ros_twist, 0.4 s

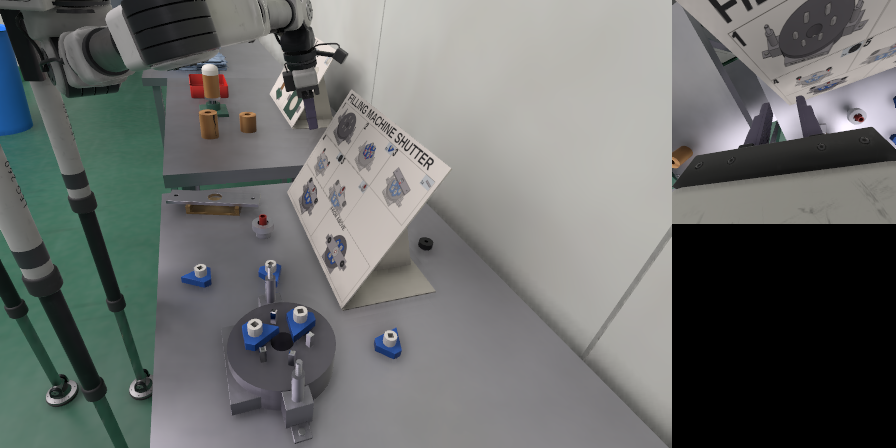R 674 23 201, 22 1 -98, -8 -100 -3, 34. Base. Camera 491 -829 503, 25 79 -56, 97 -24 8

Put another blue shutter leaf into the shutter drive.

twist: {linear: {x: 0.005, y: 0.016, z: 0.000}, angular: {x: 0.01, y: 0.01, z: -0.13}}
gripper: {position: 0.034}
cmd_vel: {linear: {x: 0.000, y: 0.000}, angular: {z: 0.000}}
